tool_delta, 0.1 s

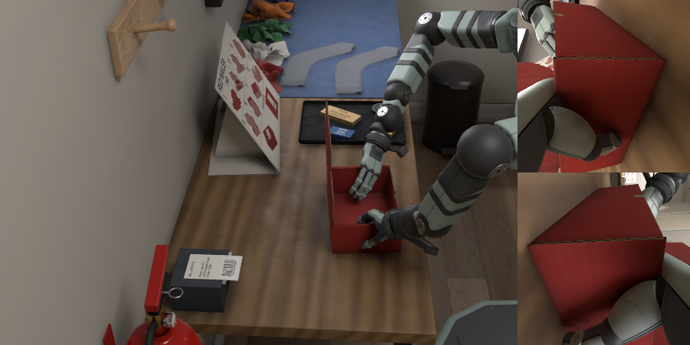R 193 1077 1474, -57 80 -19, -1 -24 -97, 73, tips 15 -3 104, 18 83 105, 3 83 105, -11 83 102. L 187 1075 1269, -55 83 8, 1 10 -100, 14, tips 9 -30 104, 17 -55 104, 3 -58 104, -10 -55 102. Base. Camera 1105, -3 57 82, 100 5 0

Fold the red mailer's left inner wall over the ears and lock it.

R502498506500499500499t500500500i500500500m500500500r500500500 L509503512502498502486t504487496i500500500m500501500r500500500 B500500500
